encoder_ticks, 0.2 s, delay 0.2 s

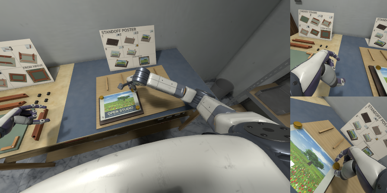R joints 44 26 -57 110 26 -84 46, 533 -42 68, 0 0 -100, 96 28 0, 16, tips 8 24 125, 24 66 126, 6 45 69, -10 42 62, -21 41 56. L joints 29 111 -63 125 9 -5 136, 428 401 150, 28 -58 -77, -90 -44 0, 38, tips 11 -9 124, 21 -88 125, 5 -36 72, -9 -34 63, -20 -35 59. Torso joints 705. Base. Head -15 56. Camera 119 -18 584, 54 -14 -83, -26 -97 0
2549,2341,1402,3301,2342,1092,2570,16,8,24,125,24,66,126,6,45,69,-10,42,62,-21,41,56,2375,3311,1331,3476,2152,1990,3596,38,11,-9,124,21,-88,125,5,-36,72,-9,-34,63,-20,-35,59,705,0,0,2048,1877,2686

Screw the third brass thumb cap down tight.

2549,2341,1402,3300,2342,1092,2570,0,7,40,124,26,50,124,6,45,68,-10,41,62,-21,41,55,2375,3311,1331,3476,2152,1990,3596,37,11,-9,124,22,-87,125,5,-36,72,-9,-34,64,-20,-35,59,705,0,0,2048,1877,2686
